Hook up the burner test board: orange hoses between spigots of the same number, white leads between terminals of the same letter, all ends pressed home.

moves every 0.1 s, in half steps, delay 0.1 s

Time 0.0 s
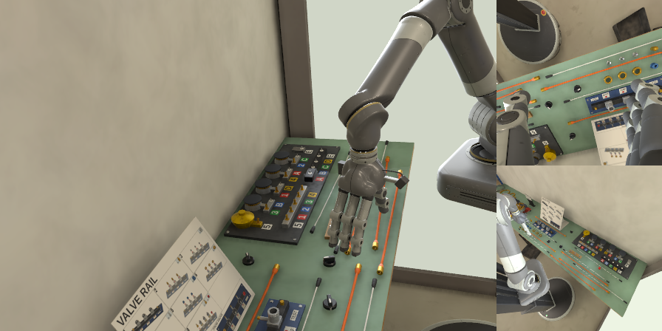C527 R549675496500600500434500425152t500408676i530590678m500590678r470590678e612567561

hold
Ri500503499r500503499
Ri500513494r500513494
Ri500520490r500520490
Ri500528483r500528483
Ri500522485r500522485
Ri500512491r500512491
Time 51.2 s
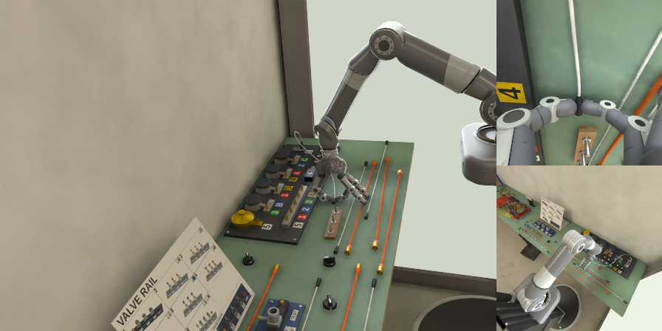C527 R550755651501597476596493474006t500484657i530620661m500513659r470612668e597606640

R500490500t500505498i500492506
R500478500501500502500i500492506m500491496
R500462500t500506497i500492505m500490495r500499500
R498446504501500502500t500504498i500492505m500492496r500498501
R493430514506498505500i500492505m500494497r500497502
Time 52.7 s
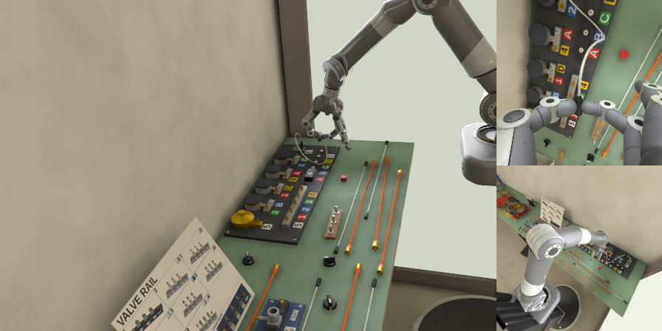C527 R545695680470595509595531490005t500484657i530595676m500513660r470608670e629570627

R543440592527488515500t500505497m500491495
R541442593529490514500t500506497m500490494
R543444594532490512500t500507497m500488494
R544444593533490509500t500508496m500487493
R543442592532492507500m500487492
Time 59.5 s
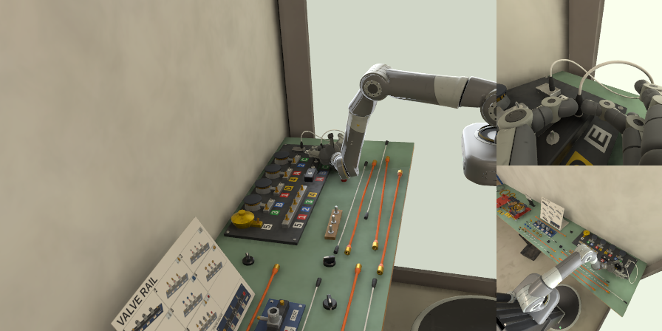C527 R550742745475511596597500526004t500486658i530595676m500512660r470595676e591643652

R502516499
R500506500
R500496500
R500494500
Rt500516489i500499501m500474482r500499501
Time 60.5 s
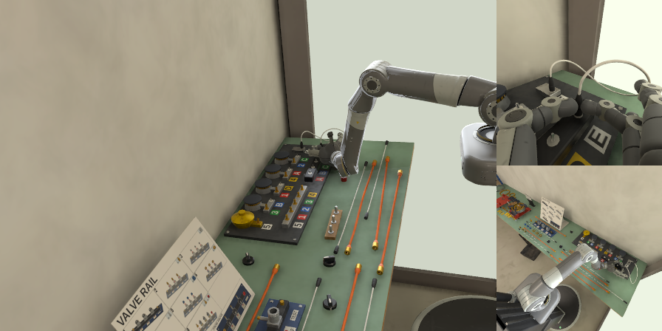C527 R550741745475513596597500525003t500486658i530595677m500512661r470594677e592640653

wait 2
R502502499t500513492m500478486
R502504499t500505497m500492496
Rt500499500m500501500
R501504497t500498500m500502500
R504500485t500496500m500503500
R507492471t500495500m500504500
R510476454t500488500i500515492m500511500r500515492
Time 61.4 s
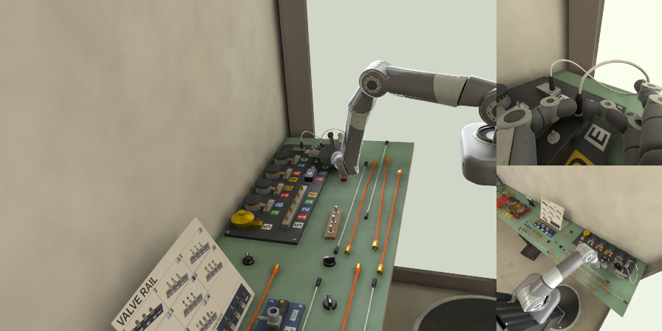C527 R551741743475513596597500525008t500483658i530595677m500515661r470594677e591638651

R514462442499500498500t500483500i500517491m500518499r500520488
R515456437498492489500i500517490m500515499r500521487
R512456436495484479500i500513491r500516489
R507466439494476470500i500510492r500511492
R505476443494468463500i500509492r500508494
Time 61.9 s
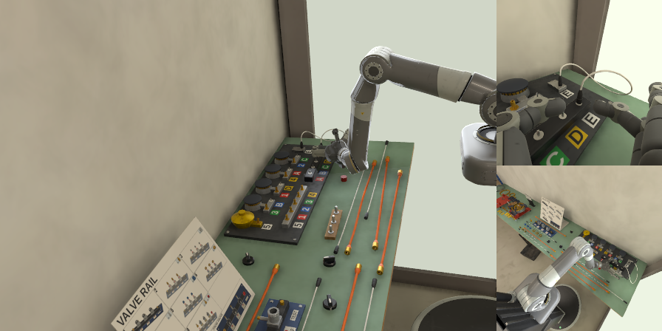C527 R554731726468519593593490534042t500466658i530616665m500532660r470618662e592620644

R503486444494464463500t500499500i500507494
R502490443494462463500i500505495
R501492441497460463500r500501499
R500492440498460465500i500501499
R500492440499460467500
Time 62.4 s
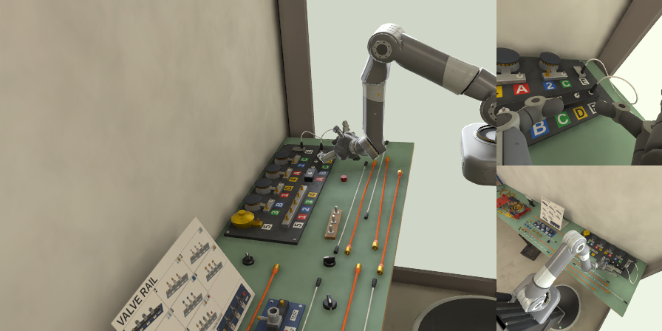C527 R555728710448538577567462564044t500465658i530624657m500533660r470624657e598604639

R499492435501458466500
R498494433502458464500
R496494430504460466500
R495492426505462465500
R498490422507462464500
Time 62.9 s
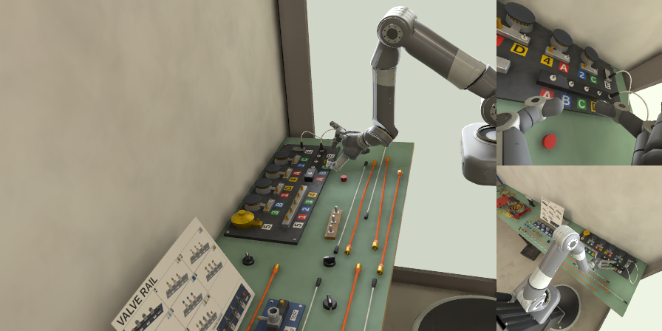C527 R554727690438555555522445580044t500465658i530624657m500533660r470625657e604591629

R495490419507464464500
R491492416507466461500
R488494414508466458500
R484494412506468459500
R480494410505470458500
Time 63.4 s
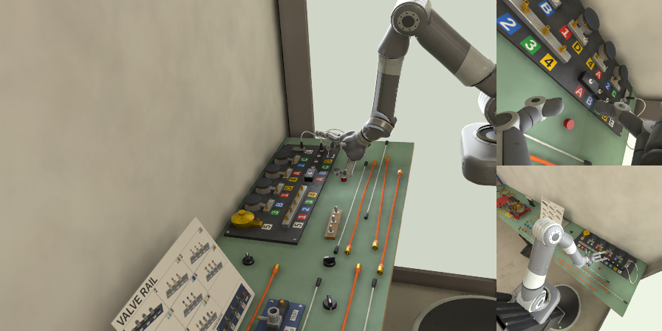C527 R552725667445574540473440575044t500465658i530624657m500533660r470625657e609580611

R476496408504470456500
R471498401504470456500
R469498398501470456500
R467498392500472457500
R467498387497472461500
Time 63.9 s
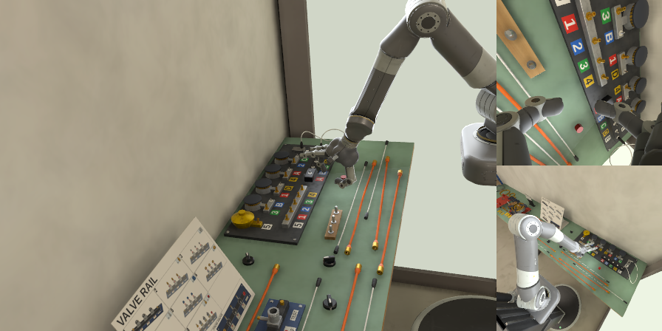C527 R545724639469591529431458558044t500465658i530624657m500533660r470625657e611579587

R466500386496476466500
R467500384497478471500
R469502383495482475500
R469500383494484480500
R468500386495488486500
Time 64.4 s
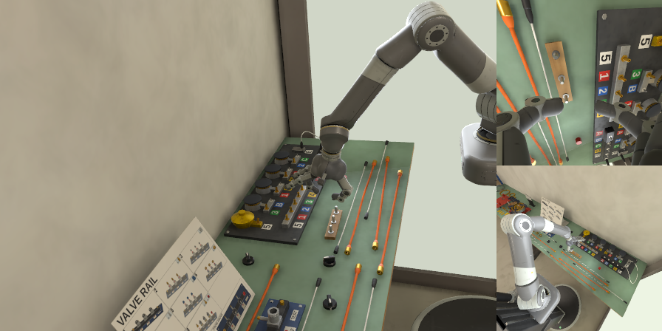C527 R536724606491597522411482542044t500465658i530624657m500533660r470625657e607585576

R468500386497490488500
R469502383496492491500
R472504384498496494500
R474510384498498497500
R476516383499496498500
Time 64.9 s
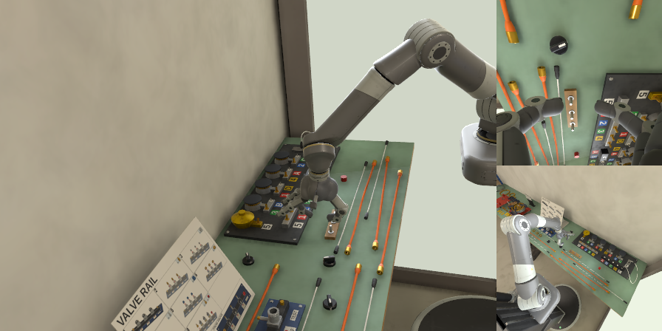C527 R528725574499598520407492535044t500465658i530624657m500533660r470625657e604595563

R477520385
R478520386
R482520396498500501500
R485518411
R488514433
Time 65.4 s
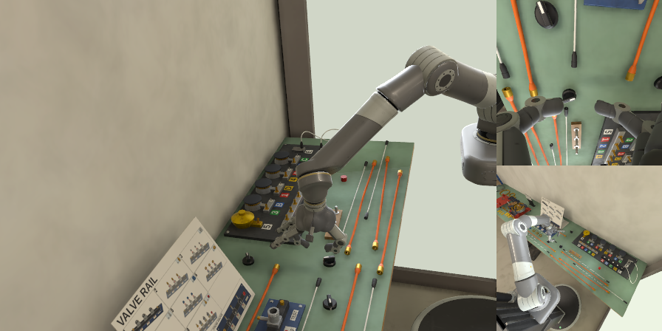C527 R523730543500598519406493534044t500465658i530624657m500533660r470625657e602609551

R492508452
R496504473
hold
hold
hold
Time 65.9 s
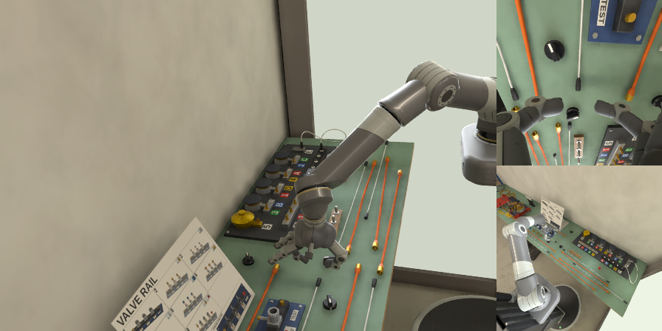C527 R521732534499598519406493534044t500465658i530624657m500533660r470625657e601612548

hold
hold
R500530507t500507500m500495500
R499562513502500499500
R498578516m500495500
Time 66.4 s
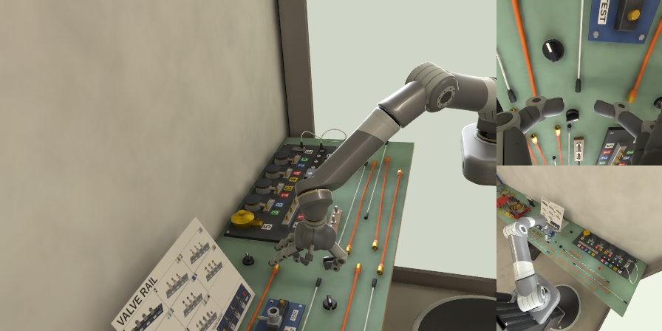C527 R521739535500598519406493534037t500469658i530624657m500530660r470625657e599616548

R499572513502500499500t500504500m500495500
R503562512m500495500
R502550511t500502500m500495500
R500532507t500503500m500495500
R501518504t500503500m500495500
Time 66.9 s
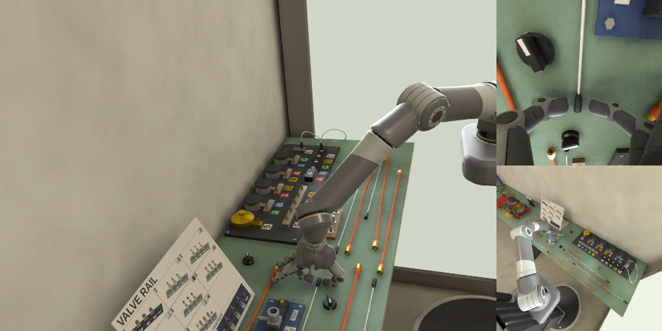C527 R521754538501598520406494534026t500473658i530624657m500523660r470625657e596626547

R499506503t500504500m500495500
Rm500495500
Rt500503500m500495500
Rt500503500m500495500
Rt500504500m500495500
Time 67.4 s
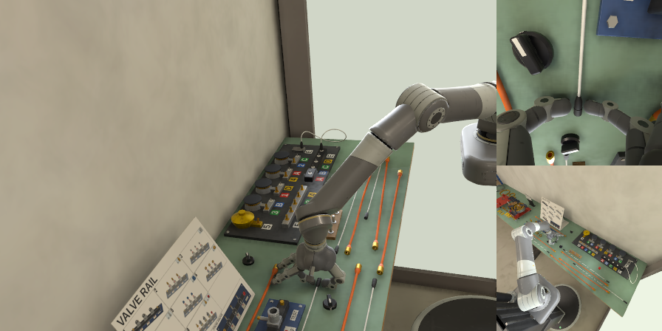C527 R521755538500598520406494534015t500477657i530624657m500515660r470625657e595627548

Rt500504501m500495500
Rt500504501m500495500
Rt500504501m500495500
Rt500499500m500499499
Rt500501499i500499501m500496497r500498502
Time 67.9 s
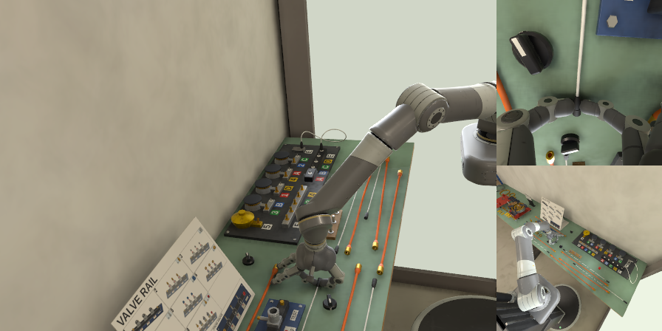C527 R521755538500598520406493534006t500481658i530624657m500511661r470625657e595626548

Rt500502499i500494505m500495497r500495504
R501492502t500503499i500493506r500495505
R501478502i500493506
R499458503i500495504m500495498r500495504
R503442508t500503499i500496503r500497503
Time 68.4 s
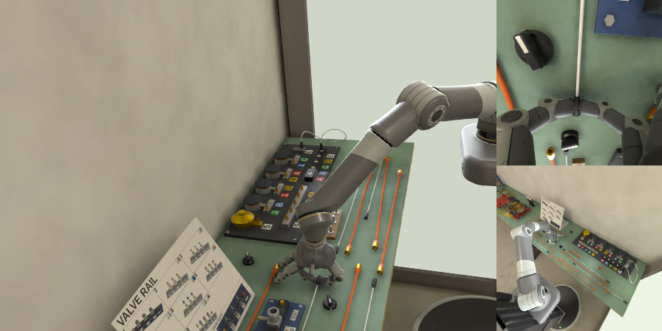C527 R521750539500598520406493534005t500481657i530617664m500510660r470619662e596623548

R509432523501502502500
R514422539i500498502r500498501
R520412554499502503500i500497502
R522408567499504506500t500504499r500498501
R526406574501508509500i500500499m500495498r500496503
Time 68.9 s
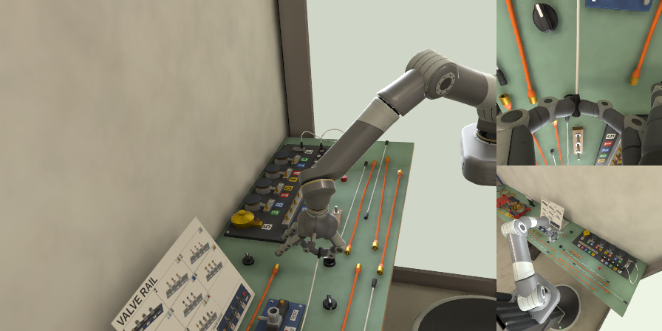C527 R525728551497598520407490536004t500481658i530612667m500509660r470615665e605601554

R528406573501512512500t500505498i500498501m500494497r500495504
R527406576500514514500i500497502m500492496r500495503
R528410580501514519500t500506497i500496503
R526428591499516523500i500496502m500491495r500497501
R523448605496520527500t500507497i500496502m500490495r500497502
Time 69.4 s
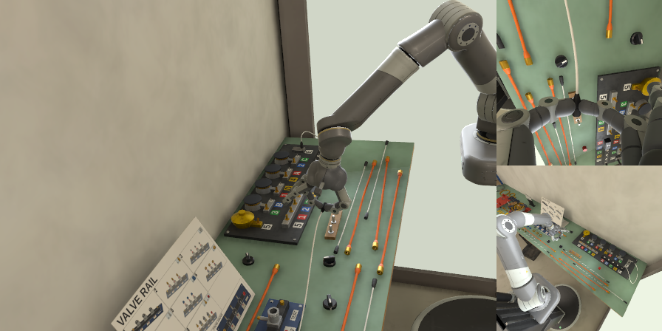C527 R532704573482596519416475548004t500482658i530609669m500509660r470609669e623577566

R518468616494522531500t500507496i500496502m500489494r500496503
R516480620493524532500t500508496i500496503m500488493r500495503
R516484620492526534500i500496503m500487493r500495503
R518484619490526538500i500494503m500487492r500494503
R517486614487526538500t500509495m500486492r500495503
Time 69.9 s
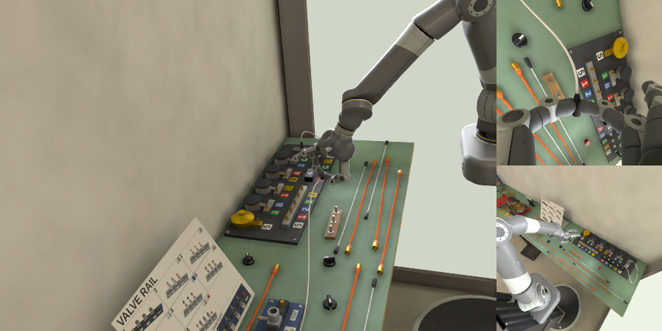C527 R537697606456588519441456568004t500482658i530602673m500509661r470602673e635566580

R516486612489526537500i500495502m500485491r500495502
R514488616490528538500i500496502m500486492r500496502e507488553
R515490618487532541500m500485491r500496502e493496551
R517502614485532539500t500510494i500497502e472508541
R517520610487534538500
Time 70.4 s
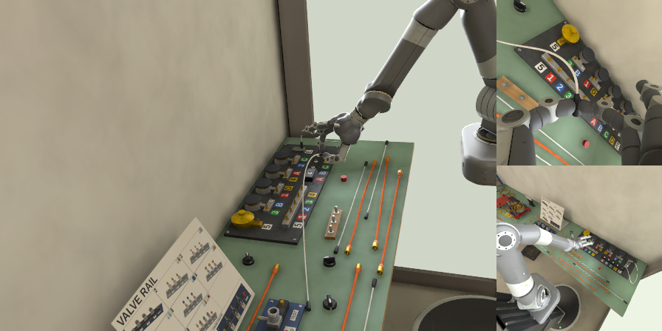C527 R541694638433570524481452585004t500482658i530596676m500509661r470596676e634563594

R515540601490536538500
R515554589491536537500
R514560585491536537500
R515562582494538538500
R515562579495538539500
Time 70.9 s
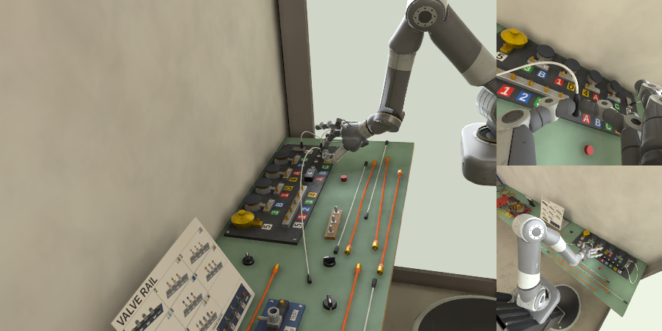C527 R545708664424547544528462588004t500482658i530595676m500509661r470595676e607581603

R513562576495536539500e400616541
R504562577494534541500e414620544
R493562575495534542500
R476560567497530541500
R458554555497526538500
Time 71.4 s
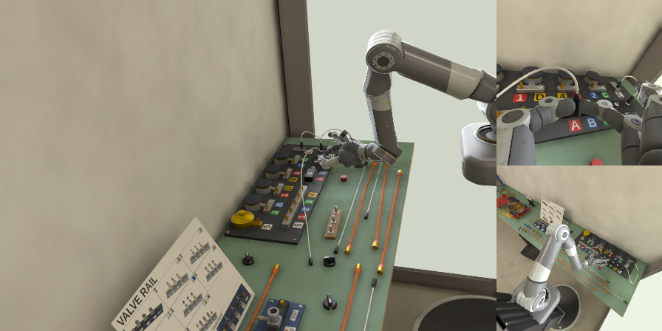C527 R545724686429522567565485574004t500482658i530595676m500509661r470595676e585613616

R452546543498518526500
R454540532501508512500
R465534519
R482530510
R492520503i500499500r500499500
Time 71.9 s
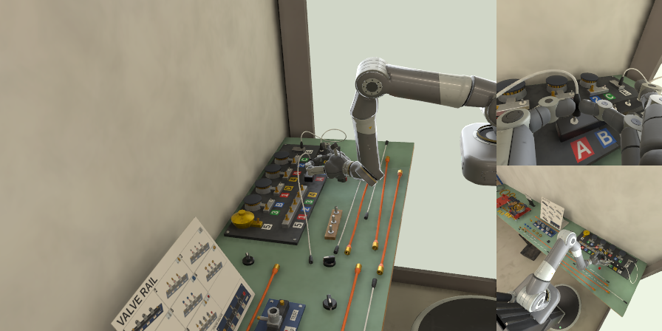C527 R535735694432513573573494569004t500482658i530595676m500509661r470595676e580629621

Rt500507496m500490494
Rt500505497m500493496r500499500
hold
hold
R497506502506500508500
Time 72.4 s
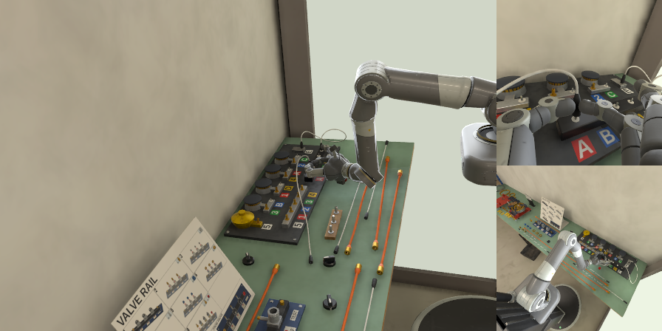C527 R534735694432514572572494569004t500482658i530594677m500509661r470594676e580630621

R493514507515500519500
R492518510514498517500
R493512507i500501500m500492495r500501500
R498506504502500503500m500493496
R499506503
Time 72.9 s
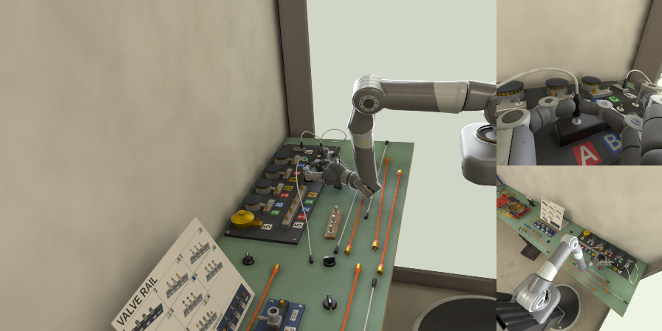C527 R533738696431500572572496569004t500482658i530595676m500509661r470595676e579642622

R498508501
R498508501
R500508500m500492496
R500508500t500506497m500491495
R500508500t500507496m500489494
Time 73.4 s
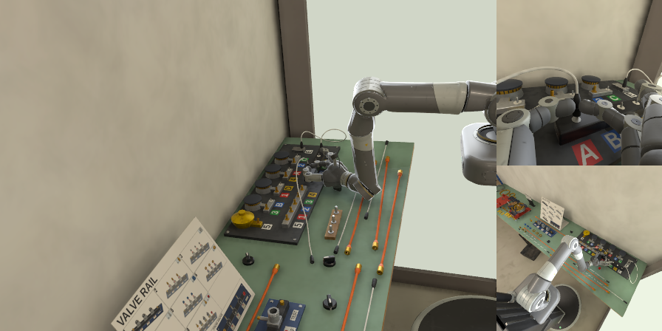C527 R533740696431500573572496569004t500482658i530595676m500509661r470595676e578644623

R502506499t500508496m500488493
R501506497t500509495m500486492
Rt500510494m500485491
hold
hold
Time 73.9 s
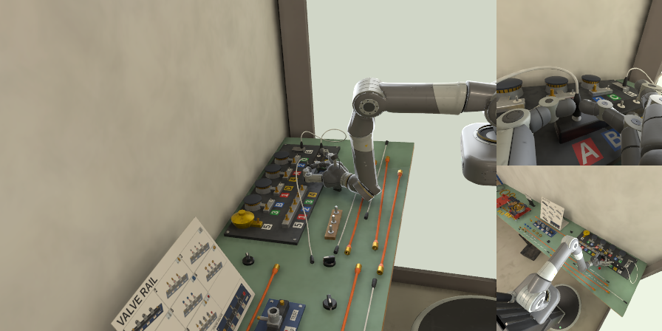C527 R533740696431500573572496569004t500482658i530595676m500510661r470595676e578645623

R500502500t500506496m500490494
R499500498t500501499m500497499
Rt500499500m500501500
R500500500499500498500t500497500m500503500
R498498501489500491500t500496500m500504500
R498496501480500482500t500494500i500504498m500507500r500504498
R498494501478500479500t500493500i500516491m500511499r500516491
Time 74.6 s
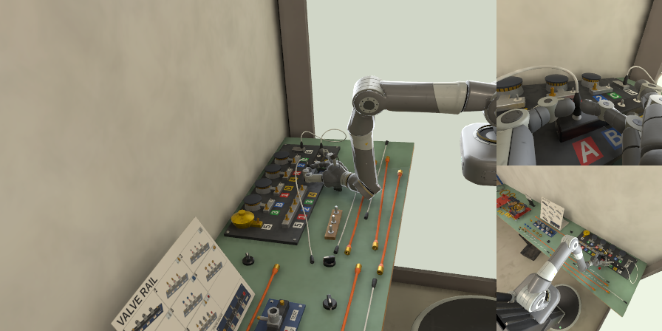C527 R532740696431508572572496569010t500480658i530595676m500513661r470595676e579637623

R499496503475500478500t500497500i500517491m500508499r500517491
R499496503474500476500i500516490r500516490
R498496501476500475500i500514490r500515489
R498496501477498477500i500510492r500512490
R498496501475498478500i500509493r500509493
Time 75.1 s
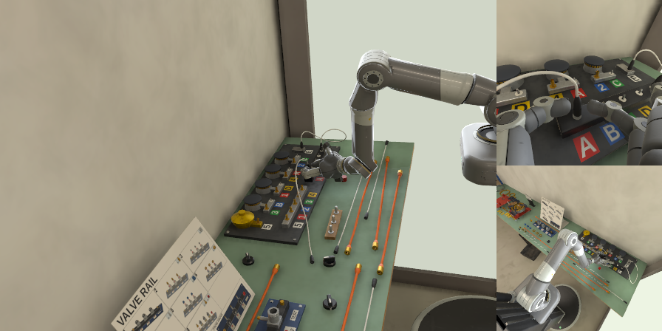C527 R532740697436537567571496570022t500476658i530618663m500521660r470618663e585618624

R498496504475500478500i500504496
R498496504474500476500i500504496
R498496501474500476500i500502498
R498496501477500477500
R498496501477500477500
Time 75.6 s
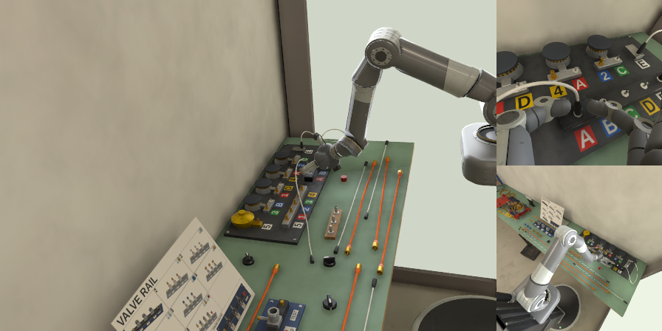C527 R532740697446564555570498571022t500476658i530624657m500522660r470624657e593604627

R498496501475500478500r500500499
R498496501484500487500
Rr500501499
R499500498
Rr500503497
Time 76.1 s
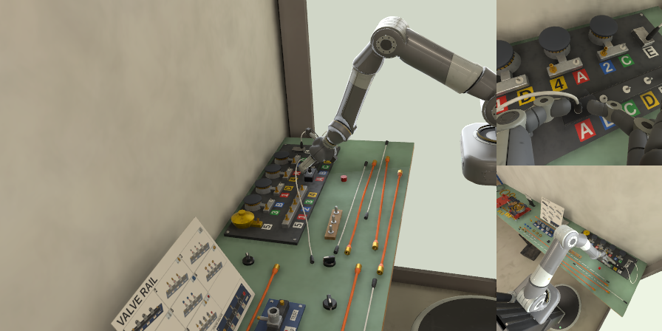C527 R531739697455577546570498571022t500476658i530624657m500522660r470621660e596601630

R501500502499500498500t500505500m500495500r500503497
R501500502494500495500
R499500503490500490500t500505500m500495500
Rt500504500m500495500
R498500501498500497500t500503500m500495500
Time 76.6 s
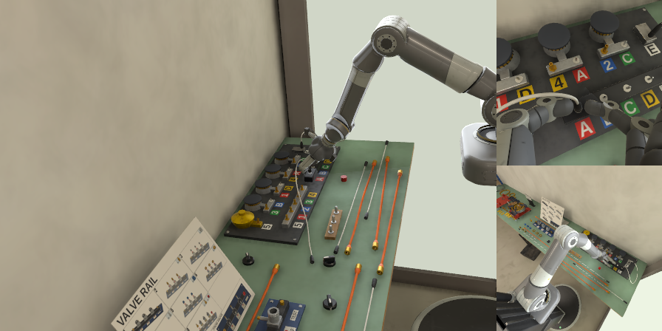C527 R531739697459581543570498572013t500480658i530624657m500517660r470621661e597600631

Rt500498500m500495500
Rm500495500
Rt500504497i500499501m500493496
Rt500514493i500494505m500482488r500500499
Rt500517491i500493506m500479485r500495504
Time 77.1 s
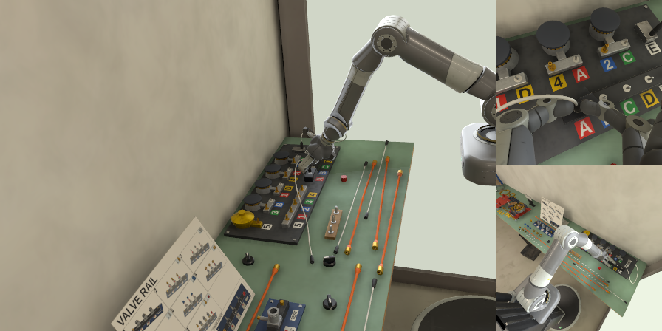C527 R531740697459581542570498571006t500481658i530624657m500511660r470621661e597600631

Ri500492506m500478485r500493506
Rt500516491i500492506m500476483r500494505
Rt500516491i500492506m500474482r500496503
R499498498t500517490i500492505m500473481r500496503
R500490500i500492505m500472480
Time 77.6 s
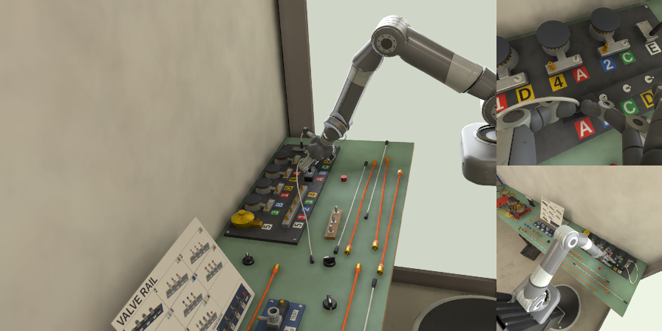C527 R531739697459581542570498572004t500484657i530612667m500511660r470610669e597600631

R499478498t500517489i500492505m500471479r500498501
R492462496501498502500t500520487i500492505m500468474
R484458491501498502500t500522485i500492505m500465472
R463466481502496503500t500523484i500493503m500464471r500497502
R441478470505494507500i500496502m500464470r500495503
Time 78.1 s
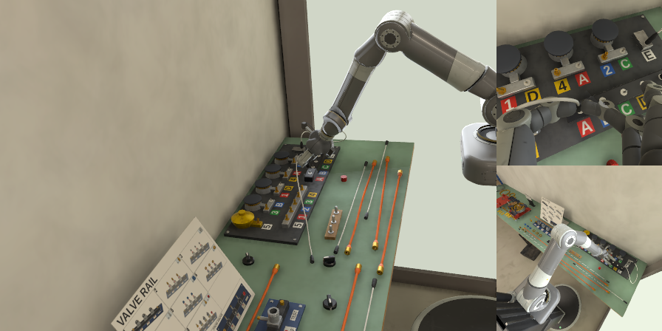C527 R528731696458580542569498572004t500484658i530600674m500512661r470608670e599595627

R429492456507492507500t500524483i500497501m500463469r500496502
R425500450510492508500i500497501m500462468
R427506453507492507500t500526481m500461465r500498501
R434510463506494505500m500460465r500496502
R447520486506496505500
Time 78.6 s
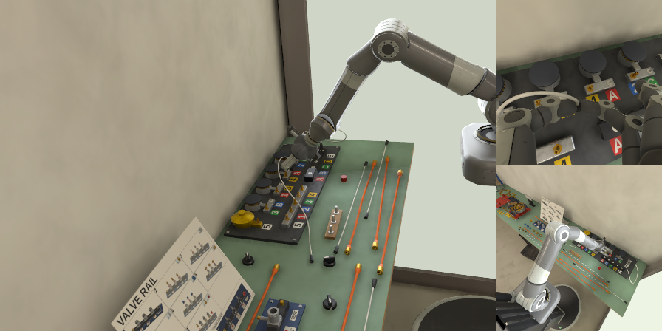C527 R509730684450575544563498577004t500485658i530594676m500512661r470603673e590603614

R461526503
R480528509501498502500m500460464r500497501
R495524506
R500514500
R499504498r500497501
